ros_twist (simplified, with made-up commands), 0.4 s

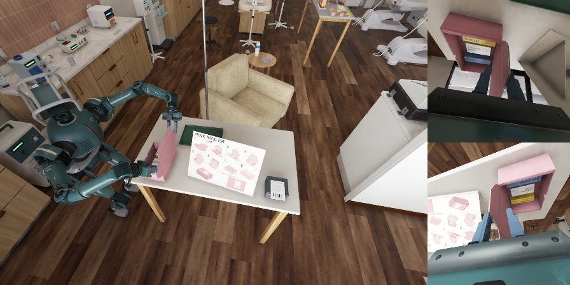R 597 -162 1058, 16 57 -81, -99 11 -12, 32. L 597 143 1037, 9 -57 -82, 100 4 8, 30. Base. Camera 1034 -628 1929, -14 63 -76, 98 21 0

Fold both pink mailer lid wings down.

right_twist: {linear: {x: 0.000, y: 0.000, z: 0.000}, angular: {x: 0.00, y: 0.00, z: 0.00}}
right_gripper: {position: 0.030}
left_twist: {linear: {x: 0.007, y: 0.003, z: -0.001}, angular: {x: 0.00, y: 0.00, z: 0.00}}
left_gripper: {position: 0.030}
cmd_vel: {linear: {x: 0.000, y: 0.000}, angular: {z: 0.000}}
